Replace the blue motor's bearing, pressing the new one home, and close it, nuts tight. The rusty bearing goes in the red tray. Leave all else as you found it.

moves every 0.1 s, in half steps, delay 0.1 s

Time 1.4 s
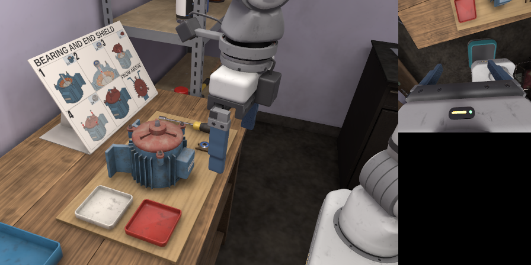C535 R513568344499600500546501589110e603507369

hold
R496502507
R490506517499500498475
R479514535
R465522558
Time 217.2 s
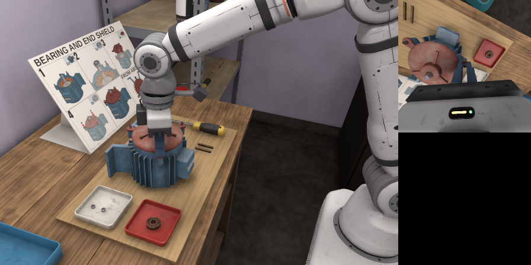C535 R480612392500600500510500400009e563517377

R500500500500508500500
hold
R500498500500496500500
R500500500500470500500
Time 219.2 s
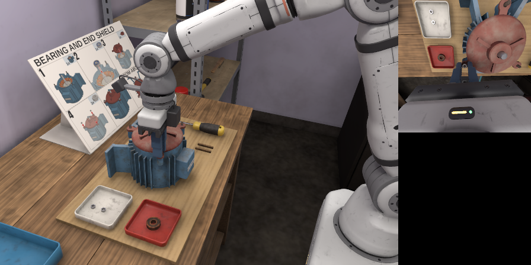C535 R480612392500600500514500599014e563517377

R500498500500378500500
R500500500498378501500
R502498499498378501500
R500500500500378500500
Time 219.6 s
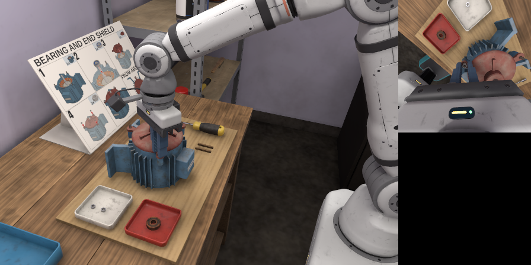C535 R480612392500600500432500574014e563517377

R500500500500378500500
R500500500500378500500
R500500500498384501500
R500500500498414501500
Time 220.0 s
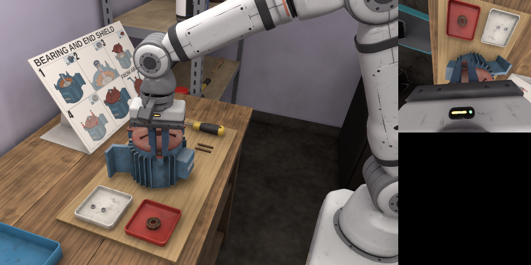C535 R480612392500600500400500495014e563517377

R500500500500448500486
R500498500500474500500
R502498499
hold
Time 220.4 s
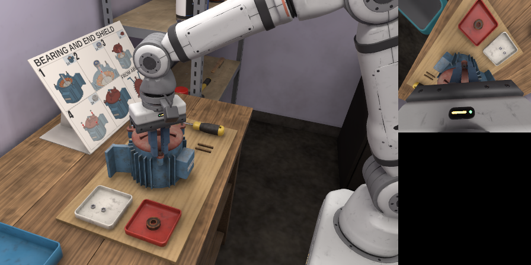C535 R480612392500600500412500452014e563517377

R500500500
hold
hold
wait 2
R500500500500528500500
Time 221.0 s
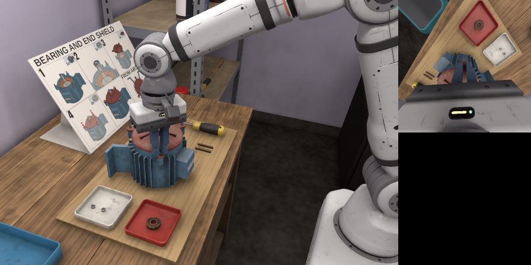C535 R480612392500600500413500451009e563517377

R500500500502562499500
R500500500502592499500
R500500500502610499500
R500500500500620500500
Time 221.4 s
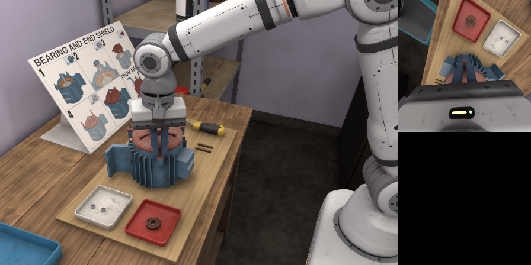C535 R480612392500600500401500488009e563517377

R500500500500622500500
R500500500502622499500
R500500500502622499500
R500500500502622499500
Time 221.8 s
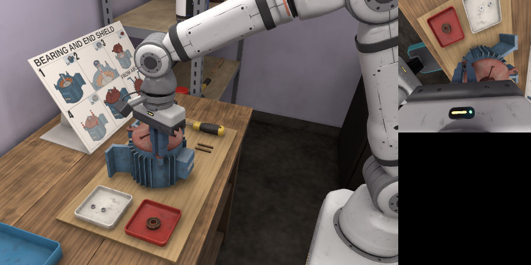C535 R480612392500600500427500568009e563517377

R500500500500622500500
R500500500500622500500
R500500500500622500500
R500500500500622500500
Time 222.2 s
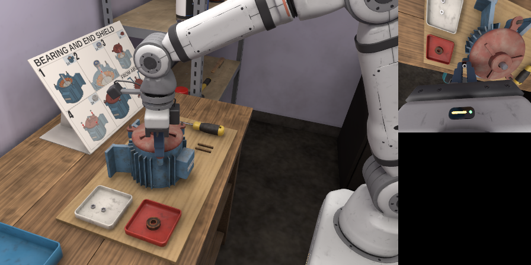C535 R480612392500600500506500600009e563517377

R500500500502622499500
R500500500502622499500
R500500500500622500500
R500500500500622500500
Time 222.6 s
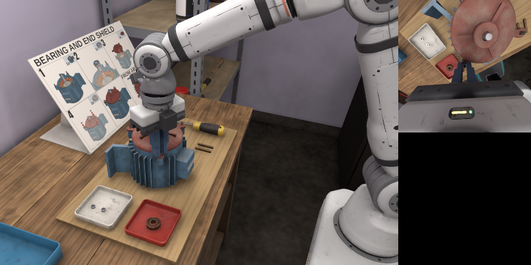C535 R480612392500600500581500559009e563517377

R500500500502622499500
R500500500502622499500
R500500500502622499500
R500500500502622499500
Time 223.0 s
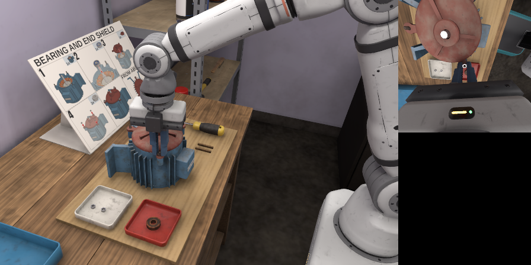C535 R480612392500600500597500475009e563517377

R500500500502622499500
R500500500501622502500
R500500500501616502500
R500500500502586499500
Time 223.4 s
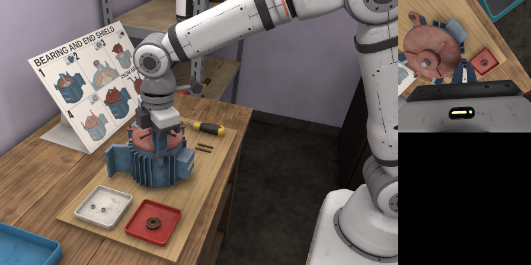C535 R480612392500600500543500410009e563517377

R500500500502554499510
R500500500500526500505
hold
hold
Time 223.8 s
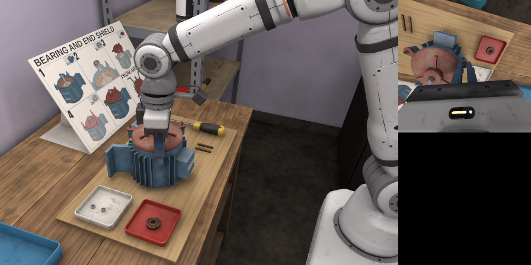C535 R480612392500600500499500400014e563517377

R500500500500494500500
R500498500500470500500
R500498500500440500500
R500500500500410500500
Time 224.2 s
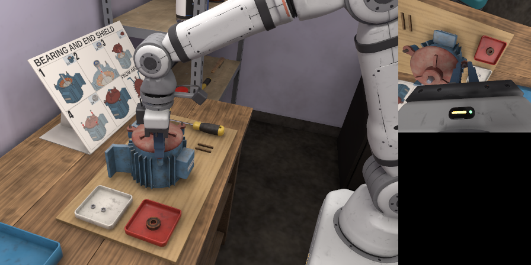C535 R480612392500600500507500400014e563517377

R500500500498390501500
R500500500498380501500
R500498500498378501500
R502500499500378500500
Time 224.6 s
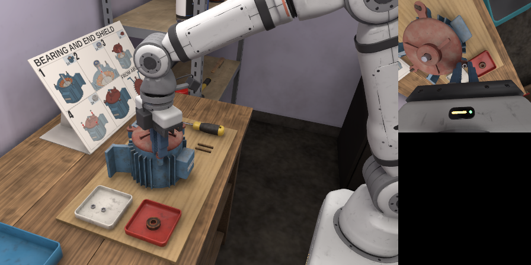C535 R480612392500600500572500431014e563517377

R500500500500378500500
R500500500498378501500
R500498500498378501500
R500500500500378500500
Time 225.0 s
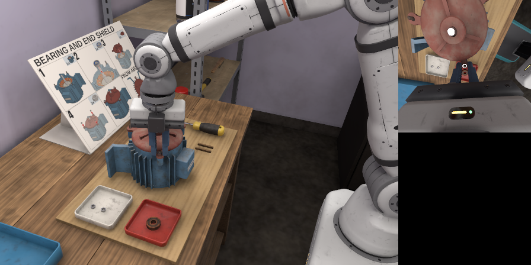C535 R480612392500600500599500512014e563517377

R500500500500378500500
R500500500500378500500
R500498500498378501500
R500498500498378501500
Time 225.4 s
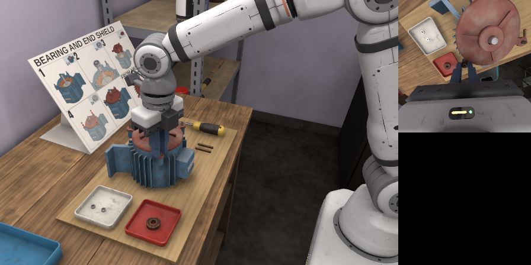C535 R480612392500600500554500584014e563517377

R500500500500378500500
R500500500500378500500
R502500499500378500500
R500500500500378500500
